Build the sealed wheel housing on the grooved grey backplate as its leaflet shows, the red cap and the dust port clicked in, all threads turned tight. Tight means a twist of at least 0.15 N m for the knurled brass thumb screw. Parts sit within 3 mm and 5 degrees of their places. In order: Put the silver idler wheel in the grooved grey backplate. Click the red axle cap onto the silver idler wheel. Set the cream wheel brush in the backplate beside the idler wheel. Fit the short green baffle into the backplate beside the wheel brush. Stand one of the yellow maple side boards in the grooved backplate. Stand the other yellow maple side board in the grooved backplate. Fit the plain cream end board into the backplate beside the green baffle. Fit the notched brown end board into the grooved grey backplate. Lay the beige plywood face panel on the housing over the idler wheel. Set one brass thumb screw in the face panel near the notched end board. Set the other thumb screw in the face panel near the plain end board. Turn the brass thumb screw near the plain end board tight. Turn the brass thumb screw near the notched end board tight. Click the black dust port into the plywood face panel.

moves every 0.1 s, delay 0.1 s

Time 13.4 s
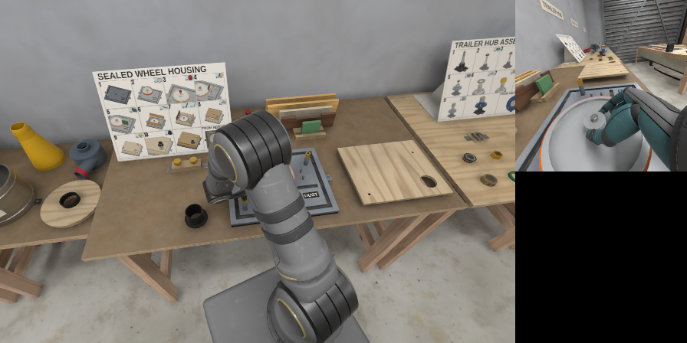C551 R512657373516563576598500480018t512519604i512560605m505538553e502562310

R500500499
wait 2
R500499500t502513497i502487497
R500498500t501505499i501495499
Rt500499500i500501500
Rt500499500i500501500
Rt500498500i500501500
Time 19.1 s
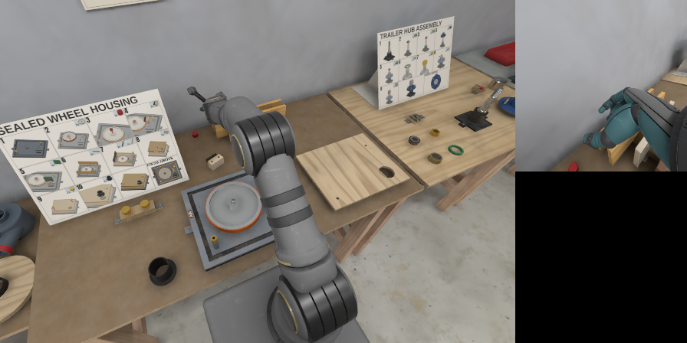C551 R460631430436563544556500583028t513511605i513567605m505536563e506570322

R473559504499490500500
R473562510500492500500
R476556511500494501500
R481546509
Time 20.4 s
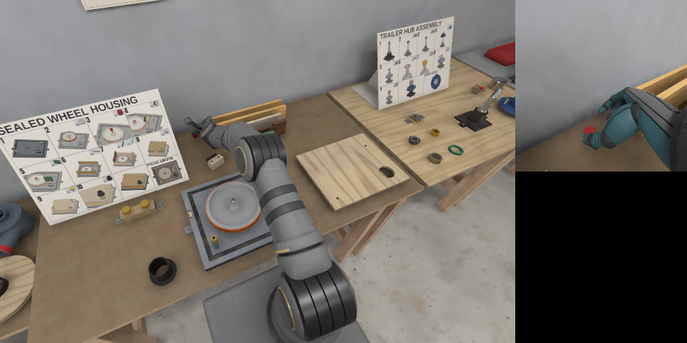C551 R447658431430563533543500590028t513511605i513567605m505536563e506591334

R489526505t500503500i500498500m500501500
R489526506t500505500i500496500m500500499
R492518504t501511498i501490498m500500498
Rt500499500i500499500m500500501
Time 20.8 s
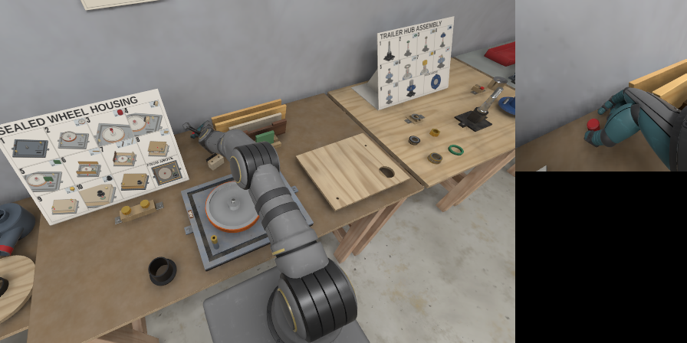C551 R444666433430563533543501590021t513516605i513563605m505537562e502598334

R498503500t500497500m500500501
Ri499505501
R500500500
hold
hold
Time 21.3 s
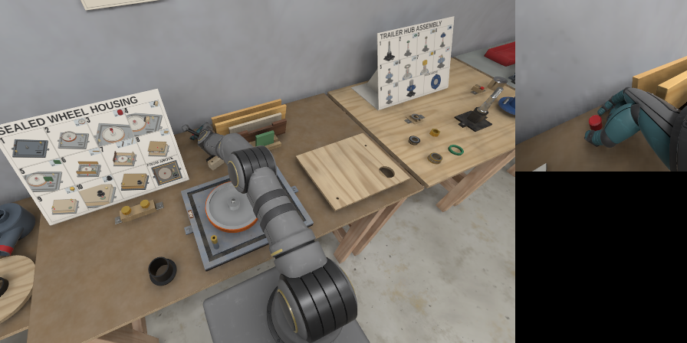C551 R443667433430563533543500590022t513516604i513563605m505537562e501601334

Rt500503500i500497500
Rt500509500i500492500
Rt500507500i500492500
Rt500505499i500495499m500500499
Rt499500500i500498500m500500501
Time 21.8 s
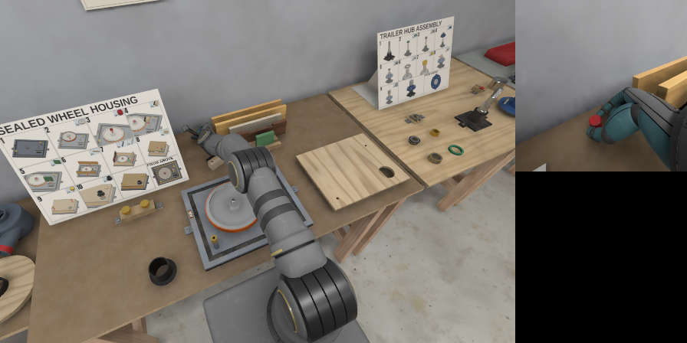C551 R443667433430563533543500590012t513522604i513556605m505537562e501601334

Rt500503500i500496500
Rt500502500m501500500
Rt501508498i501491497m500500497
R501497500t501513496i502487495
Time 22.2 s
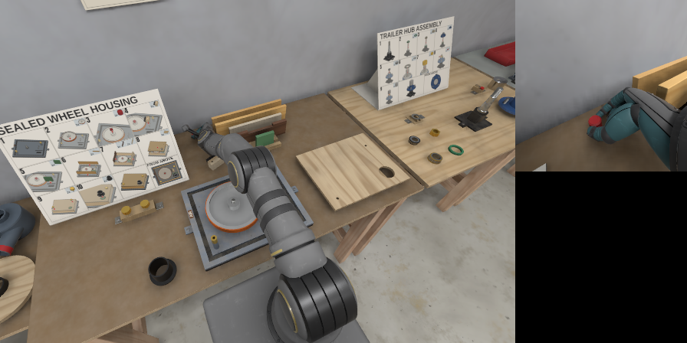C551 R443667433430563533543500590010t513523604i513555606m506536562e501601334

R501484499i502489496m500500497
R502467497500501500500t501513497i502488497m500500497
R504449491500503500500
R508438484500505500500m500500497e503440480
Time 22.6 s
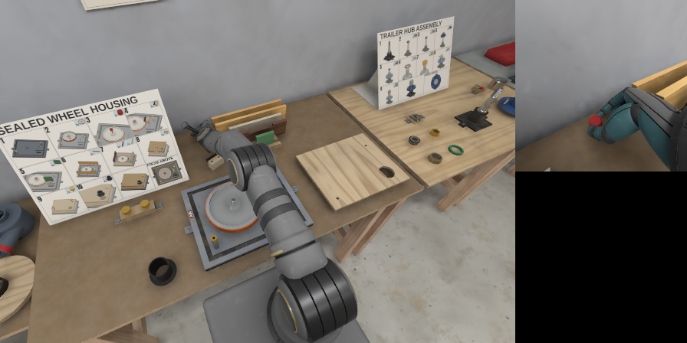C551 R443662433430563534543500590008t513524604i513553605m505537558e501598334

R515437471500507500500e510431474
R522443459500509500500
R527456446500511500500t501513496i502488496m500500498
R530469437500512499500
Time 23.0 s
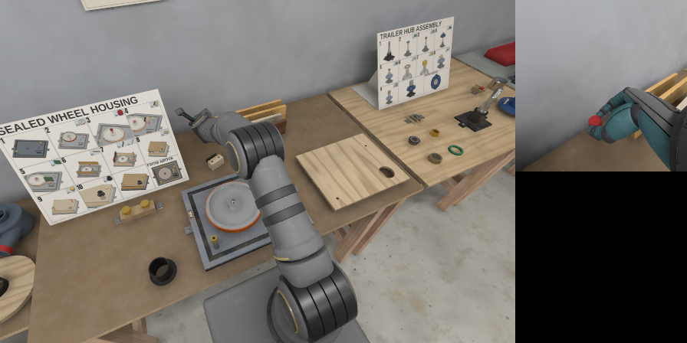C551 R447644425432563539550500587008t513524604i513553605m506537556e503579327

R532483431500514499500
R533493429500516499500m500501498
R534500428499518500500
R534503428499520500500
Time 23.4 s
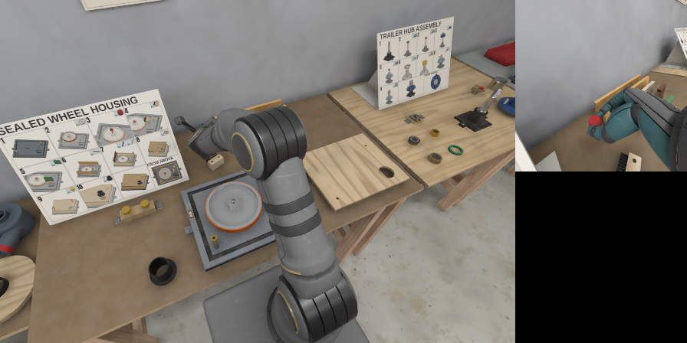C551 R457638405439563549563500578008t513524604i513553605m506537553e508562314

R534504428499522500500
R534505428500524499500
R534505429500525499500
R534506430500526499500
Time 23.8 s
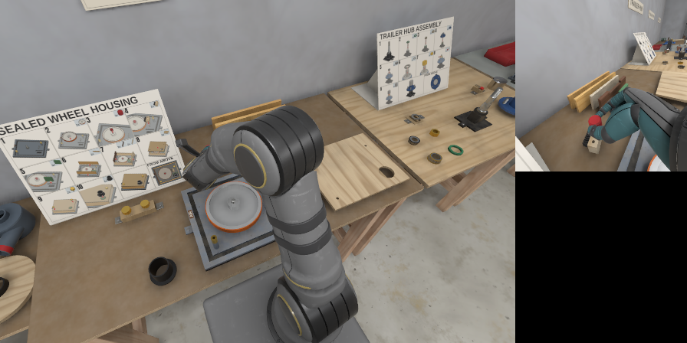C551 R468639383452562561579500562009t513524604i513553605m506538553e510554303

R532506433499527499500
R531507436499527499500
R529510440499528500500
R527515445500527500500
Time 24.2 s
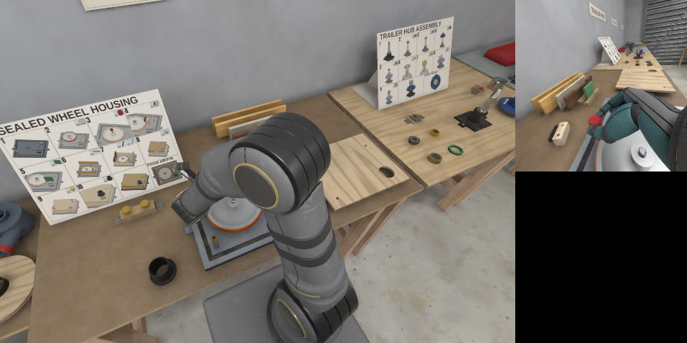C551 R479640363470563572593500538009t513524604i513553605m506538553e510551295

R521522456500525500500
R515526468500522499500
R508522481500515499500
hold
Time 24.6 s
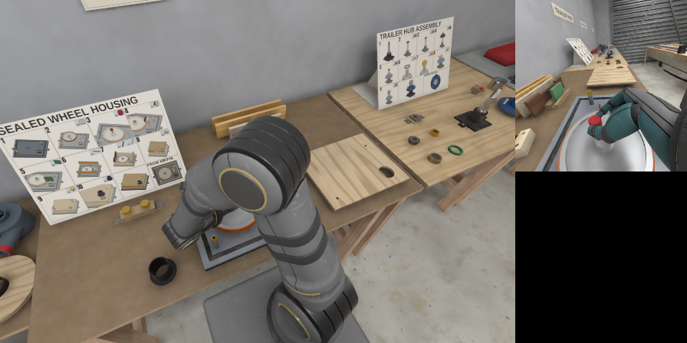C551 R486647349490562577599500513009t513524604i513553605m506538553e505552296

hold
hold
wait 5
R501501501
hold
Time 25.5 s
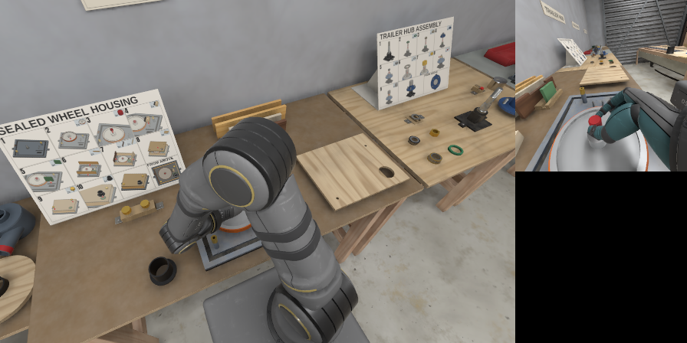C551 R487649348494563578600500508009t513524604i513553605m506538553e502555298

hold
R500500501
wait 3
R501504501499500501500
R500508501
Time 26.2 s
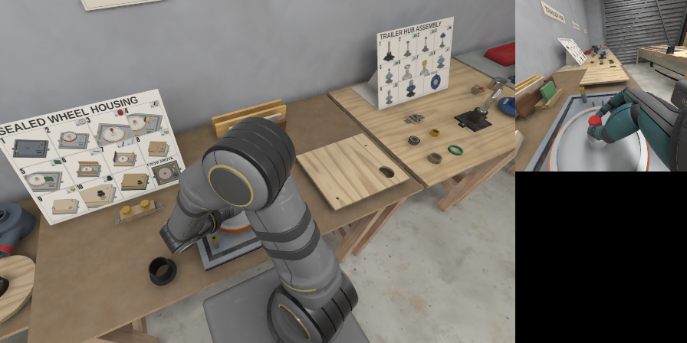C551 R487649348494563578600500508009t513524604i513553605m506538553e502555299

R500511501
R500512501
hold
R501505501
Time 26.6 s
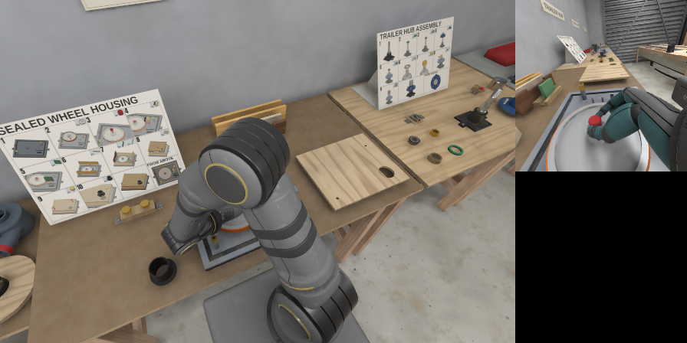C551 R486652348494563577600501508009t513524604i513553605m506538553e501556300

hold
hold
hold
Rt501509497i501491497
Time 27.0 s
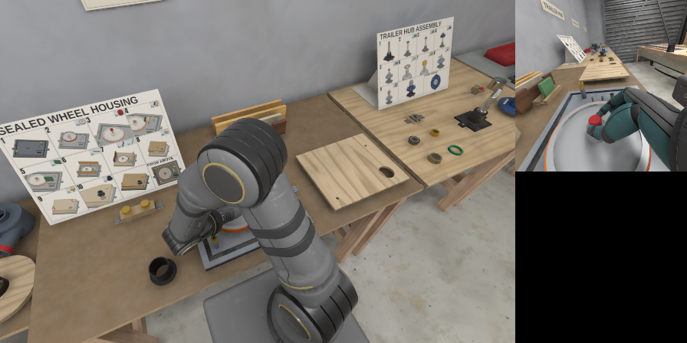C551 R486653348493563577600501508008t513524604i513553605m506538553e500557301

Rt500503499i500497499
Rt500499500i500501500
R500500501i500501500
Rt499499500i500502500
Rt499498500i500502500
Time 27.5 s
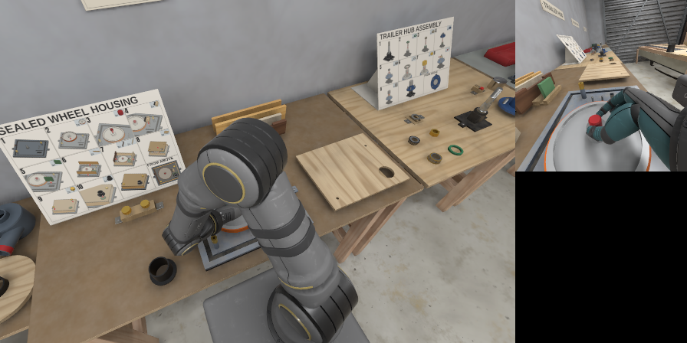C551 R486653348493563577600501508011t514523604i513555605m506538553e500557301

Rt499497500i500503500
Rt500498500m500500501
Rm500499504
R501496501t500499500i500501500m500498506
R501492500m500499506
R501488500m500500505
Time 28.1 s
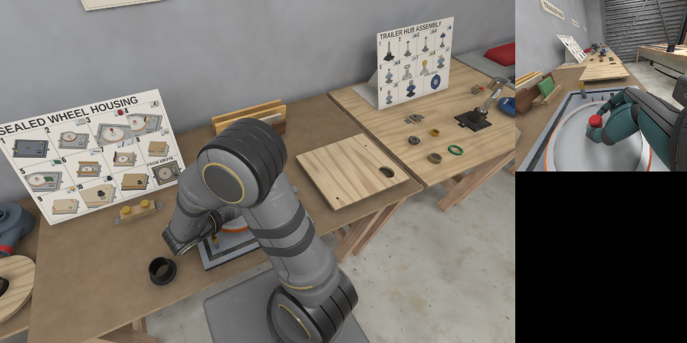C551 R486653348493563577600501508015t513520604i513558605m506536557e500557301

R501487500
R501490500
Rm500500501
hold
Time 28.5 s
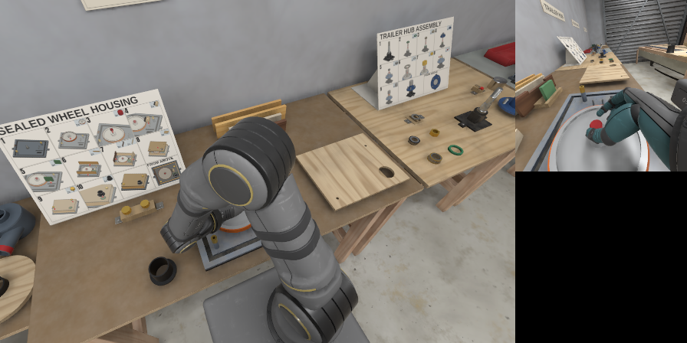C551 R487650348493563577600501508015t513520604i513559605m506536561e502555299

hold
hold
Rt500504500i500495500
hold
Rt500504500i500495500
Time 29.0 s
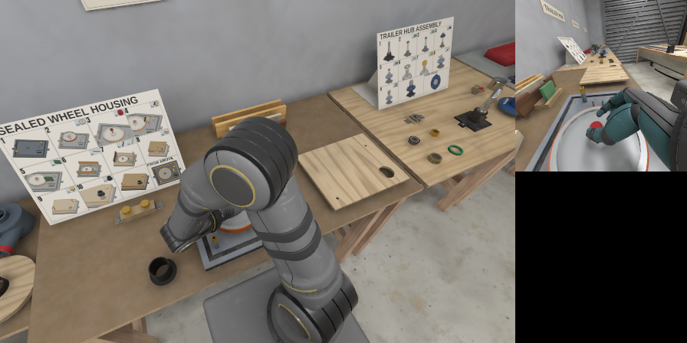C551 R487649348493563577600501508012t513521604i513557605m506536562e503555298

Rt500504500i500495500
Ri500495500
Rt499503500i500495500
Rt499504500i500495500
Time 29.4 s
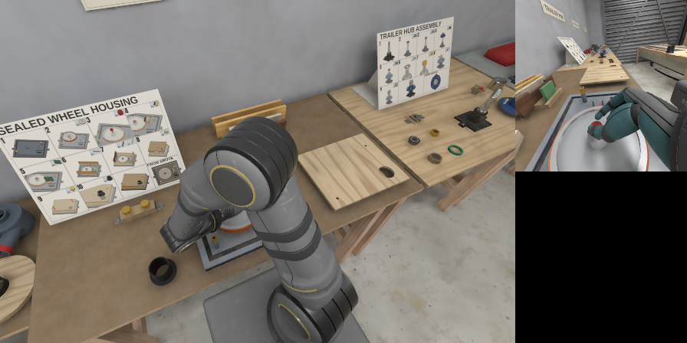C551 R487649348493563577600501508005t513526604i513551605m506536562e503555298

Ri501495500
Rt500504500i501494500
Rt500504500i501495499
Rt500504500
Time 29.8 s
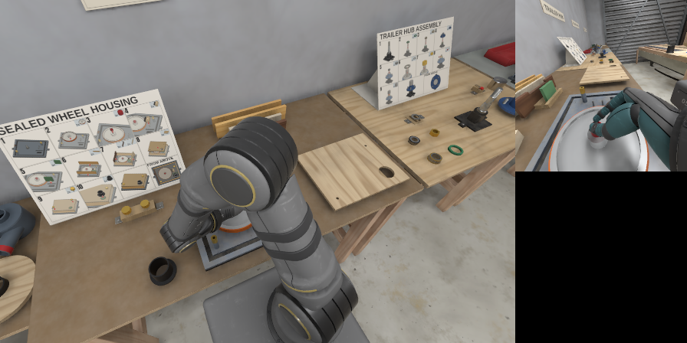C551 R487649348493563577600501508000t513530604i514545606m506536562e503555298

Rt500504500
R501501501t500505500
R501502501t500504500
R501504501t500504498i500496499m500500499
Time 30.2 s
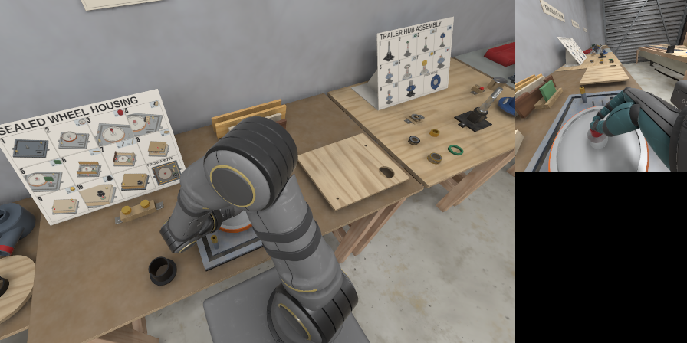C551 R487649348493563577600501508000t513533605i514543605m506536562e503555298

R500506501t500508497i501491497m500500498
R500507501t501517492i503482492m500500497
R500509501t502525487i506474486m500500497
R500510501m500500497
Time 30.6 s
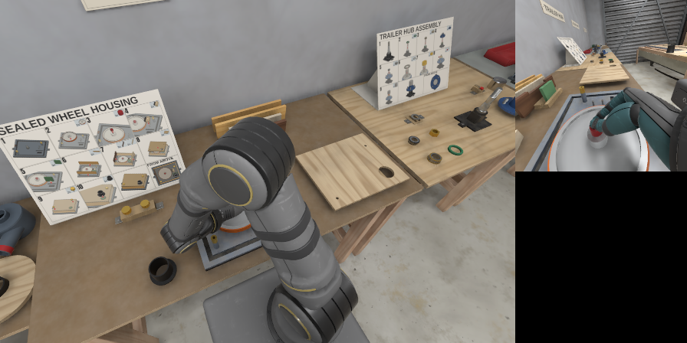C551 R487650348493563578600501508000t515535604i515542605m506536559e502555299

R500511501i505475485m500500497
R500511501t501525487
R500511501498500501500m500500497
hold
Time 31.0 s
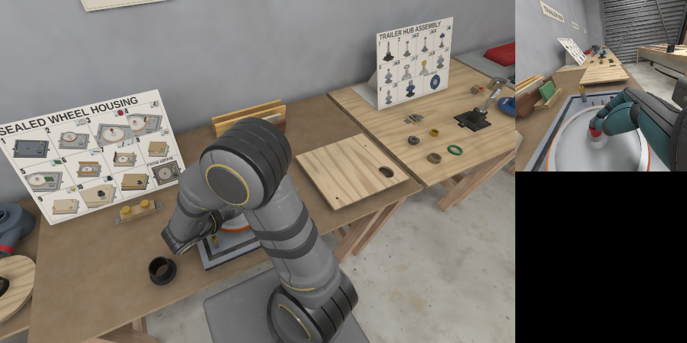C551 R487651348494562578600500508000t516535604i515541605m506536556e501556300

hold
Rm500501499
Rm500501499
Rm500501499
R498504501t499521491i503481490
R498491502497499500500t497498500i499504501m500499504
R497480508496495500500t496470502i497533503m500500505
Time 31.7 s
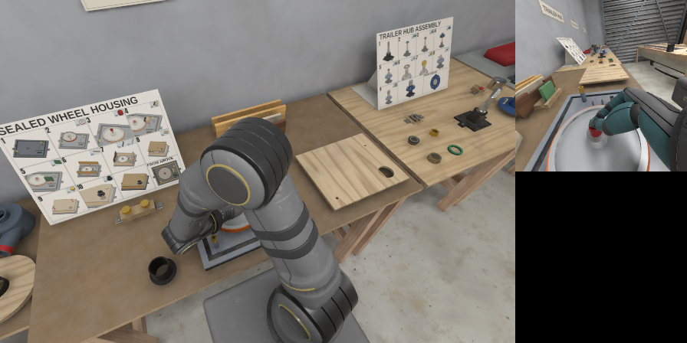C551 R487650348493562578600501508000t516535604i515541605m506537553e501556300

R495472519493489499500t497461500i498541501m500498507
R492474532491483498500i499534498m500500505
R487483544489479497500i500516497m500500504
R484493554489477497500
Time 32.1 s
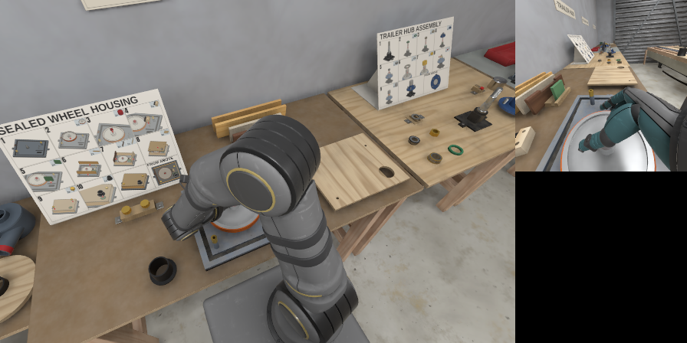C551 R485644354486568572598501519046t513499605i513579607m506536561e508551295

R481500561489476496500
R480505565490476496500
R479510566490476495500
R479514565490476495500
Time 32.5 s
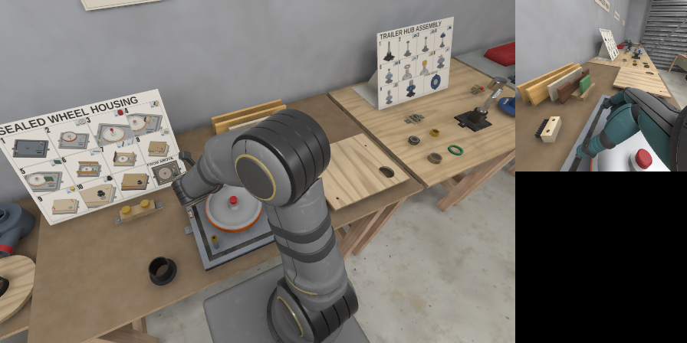C551 R478644371473577558591500542050t513495604i513580606m506536562e510552298

R479518563491476494500
R481522556492478494500
R483526545493480494500
R488524531495484495500
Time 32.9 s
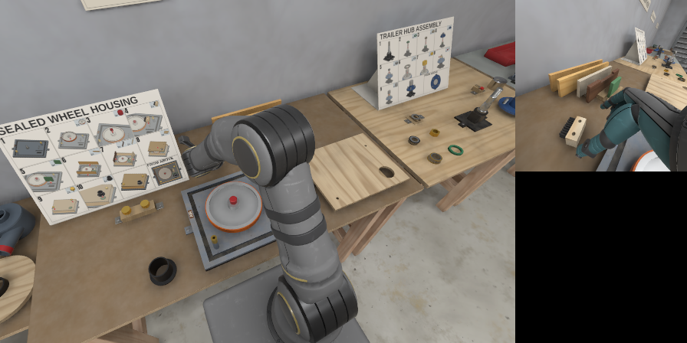C551 R471649389466584542578500563050t513495604i513580606m506536562e509557308

R493517517
R497509508
hold
hold
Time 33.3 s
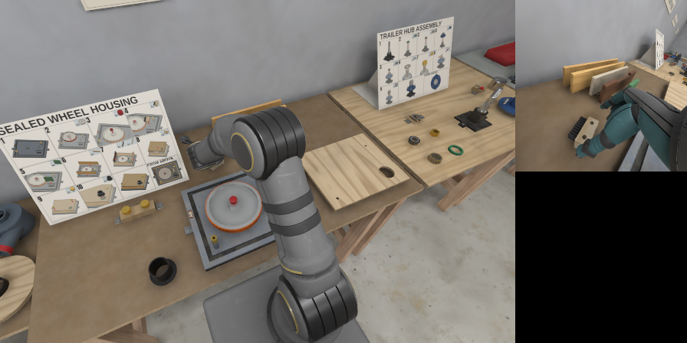C551 R469655395465586536570500571050t513495604i513580606m506536562e507562315

hold
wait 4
R501499499499500500500
hold
hold
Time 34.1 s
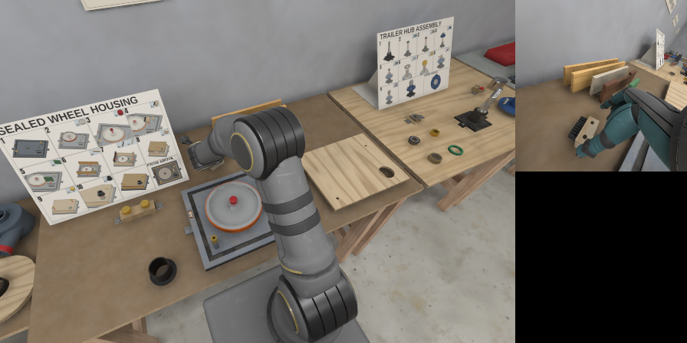C551 R469655395464587535570500571050t513495604i513580606m506536562e507563315

R500500500
hold
hold
R498510502t500503500i500503499
R497520504t500505500i500501499
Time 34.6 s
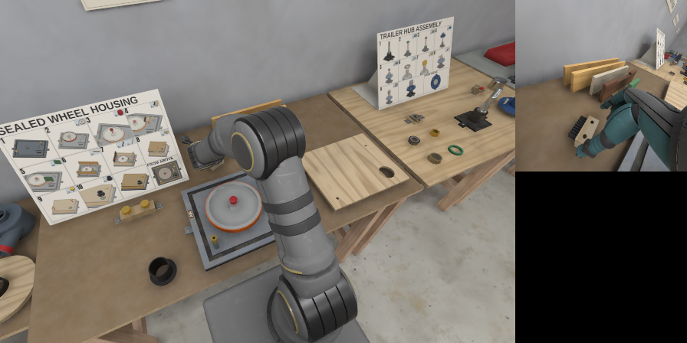C551 R469655395464587535570500571050t513495604i513580606m506536562e508563315

R495528506i500501499
R496528506i500502499
R497520504i500503498
Ri500503498
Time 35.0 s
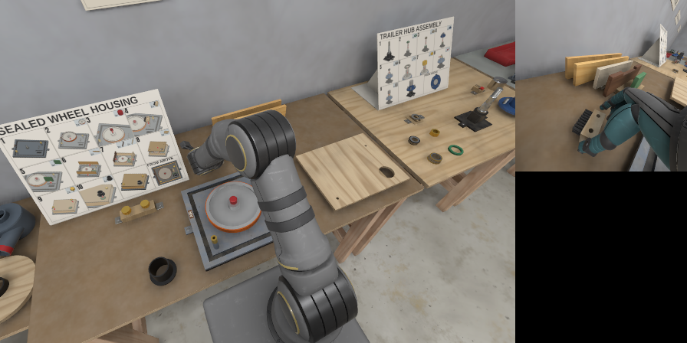C551 R467663396465587535570500571044t513500604i513577607m506536562e505567318

Rt500503500i500505499
Rt500512501i500496501m500500498
Rt500499500i500502498m499500500
hold
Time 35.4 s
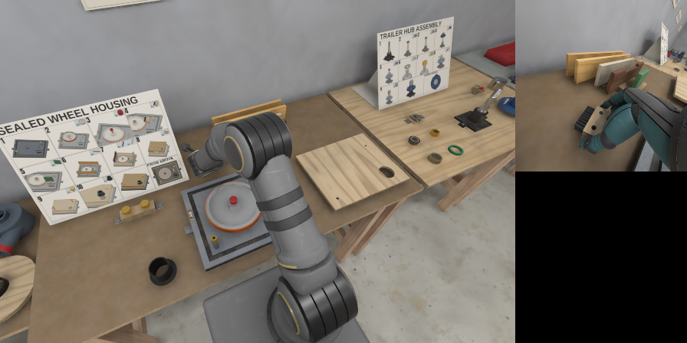C551 R467664396464587535570500571038t513506605i513577607m506536561e504569320

Rt500497499i500502498m500500501
Rt500506500i500494500
Rt500511500i500488500
Rt500505500i500494500m500500499
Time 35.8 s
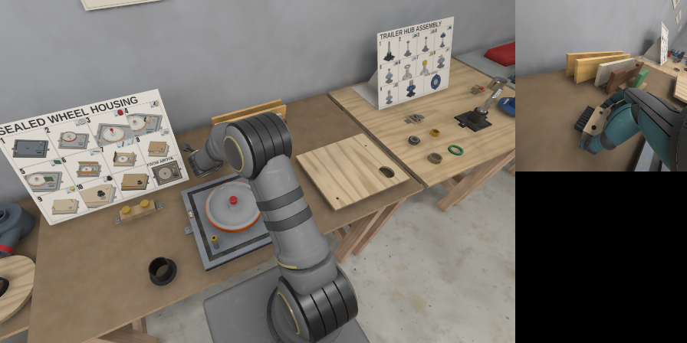C551 R467664396464587535570500571037t513505605i513575606m505536562e504569320

Rt500510499i500490499m500500498
Rt500517498i501484498m500500497
R501498500500499500500t501517498i502483498m500500497
R506487497500494500500t501520497i502480497m500500497
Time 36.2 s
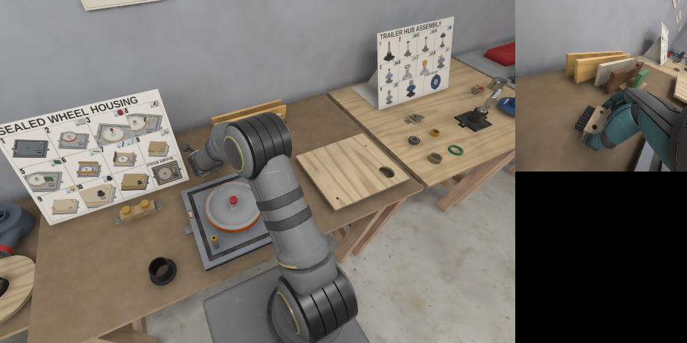C551 R467664396464587535570500571030t512510604i512570605m505537560e504569320

R512475493500488500500i502479497m500500497
R523465485500482500500
R532463478500478500500t502520497m500500497
R540464472500475500500
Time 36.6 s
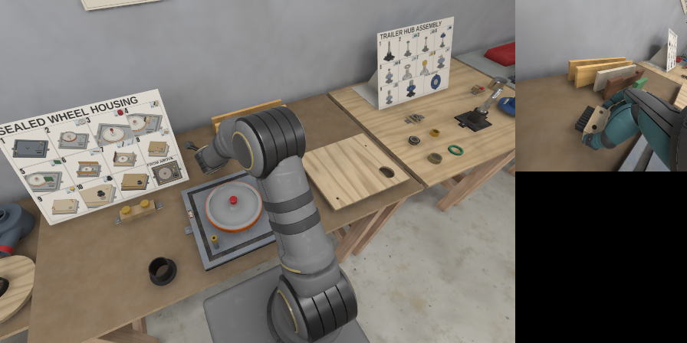C551 R471657394460587530561500579030t512510605i513569605m505537556e508563316

R543468469500474500500
R540474470499477500500i501480497m500501498
R535481473499481500500
R530485476499484500500
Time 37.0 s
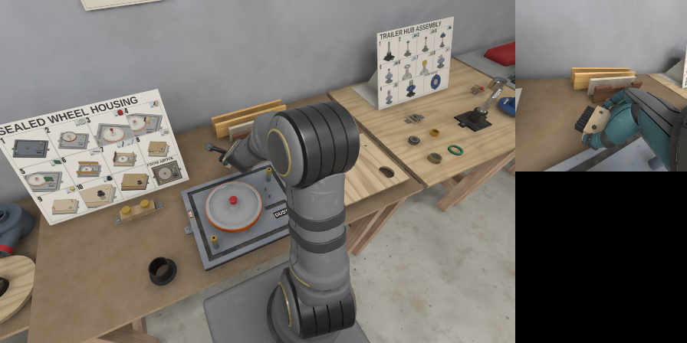C551 R483647385453586520538500592030t513510605i513569605m505537554e520552304

R528487479499485500500
R525489482499486499500
R524491484499487499500
R522492486500488499500
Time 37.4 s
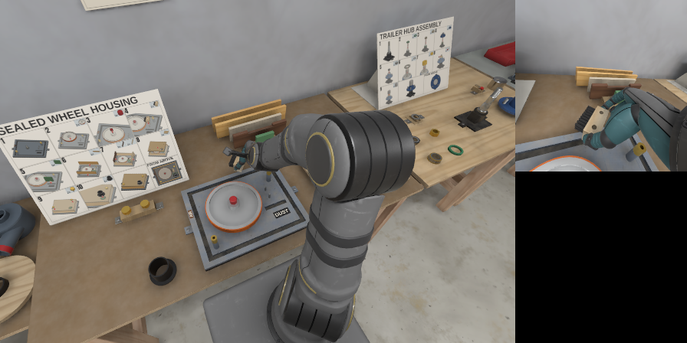C551 R491643378451586511523500597030t513510605i512569605m505538553e530549296

R522492486500488500500
R525492484500485500500
R530492480500481501500
R533494479501477501500
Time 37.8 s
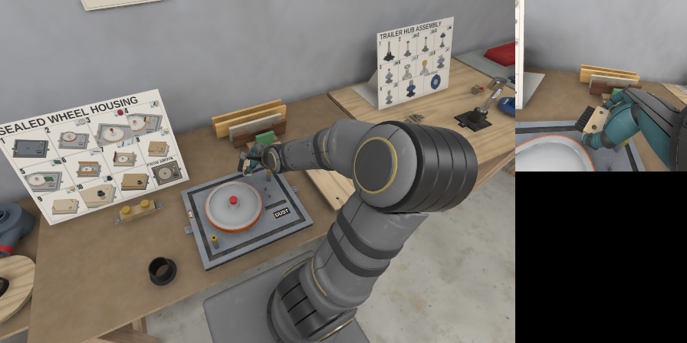C551 R498642372451587503509501600030t513510605i512569605m505538553e543549292

R534499479502475501500
R531508481502474500500
R526520484501474500500e572571491
R518529488500475500500
